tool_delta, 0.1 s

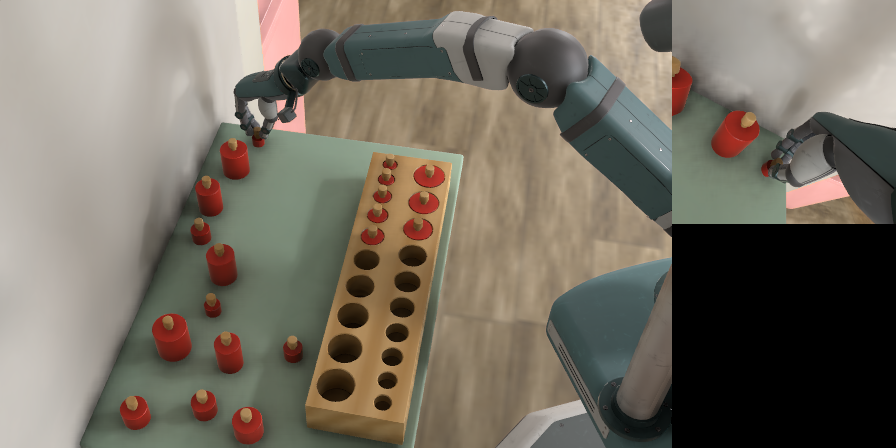R -150 1026 1126, -7 100 4, -84 -8 53, 7, tips 15 35 125, 24 57 126, 7 57 126. Base. Camera 1062, -1 75 66, 100 2 0

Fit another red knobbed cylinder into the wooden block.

R500500501500500500493t501511496i498496498m499496497 B500500500
